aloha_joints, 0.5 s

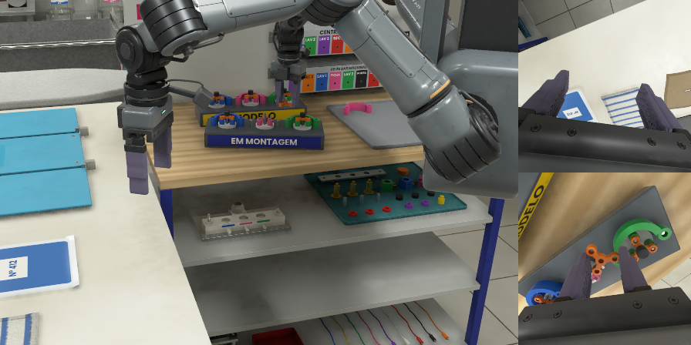R joints -39 127 17 85 -64 30 33, 480 -543 119, 0 0 -100, -98 21 0, 39. L joints 138 -6 126 78 74 53 -153, 529 414 306, 0 0 -100, 0 100 0, 94. Torso joints 380. Base. Camera 144 1347 770, 20 -89 -42, -97 -22 2
[2.413, -0.110, 2.200, 1.363, 1.294, 0.917, -2.679, 1.00, -0.689, 2.218, 0.302, 1.481, -1.120, 0.524, 0.567, 0.42, 0.380, 0.000, 0.000, 0.000]

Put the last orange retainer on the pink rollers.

[2.412, -0.111, 2.199, 1.365, 1.293, 0.914, -2.681, 1.00, -0.860, 2.338, 0.458, 1.373, -1.105, 0.569, 0.745, 0.37, 0.381, 0.000, 0.000, 0.000]
